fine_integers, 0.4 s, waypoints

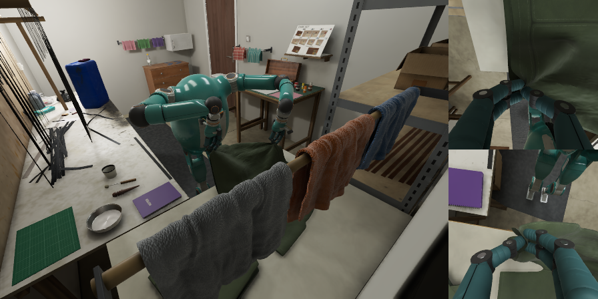R 387 -172 1028, -20 0 -98, -23 97 4, 0, tips 0 -5 142, 12 8 145, -12 7 145. L 457 202 950, -21 1 -98, -1 -100 -1, 0, tips 0 5 142, 12 -7 145, -12 -8 145. Base. Camera 1110 -586 1554, -70 47 -54, 58 81 -5
38721,-17223,102846,3517,-29233,-304,0,0,-544,14228,1152,793,14505,-1151,727,14462,45697,20197,95028,-31130,81,3300,0,0,498,14212,1151,-657,14487,-1152,-842,14499,0,0,0

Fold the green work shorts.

45115,-16898,106846,3611,-29287,-270,0,0,1041,13319,1151,-670,13802,-1152,-680,13778,49300,20067,97028,-31115,97,3231,0,0,-1021,13361,1152,679,13850,-1152,610,13852,6,19,0
